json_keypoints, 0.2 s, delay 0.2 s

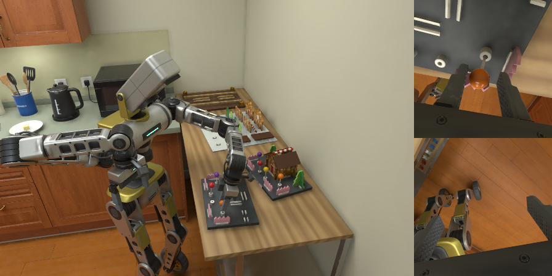R 288 -319 302, 0 0 -100, 0 -100 0, 110. L 447 -15 82, -23 -11 -97, 58 -82 -4, 39. Base. Camera 851 -803 914, -44 74 -51, 87 49 -3
{"right": {"points": [287.5, -318.8, 421.7, 287.5, -253.8, 301.7, 287.5, -383.8, 301.7]}, "left": {"points": [474.8, -1.8, 198.3, 464.5, -39.6, 81.0, 430.3, 8.8, 83.4]}, "base": [0.0, 0.0, 0.000]}

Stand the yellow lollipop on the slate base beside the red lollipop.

{"left": {"points": [471.7, 8.0, 226.9, 461.4, -29.8, 109.6, 427.2, 18.6, 112.0]}}
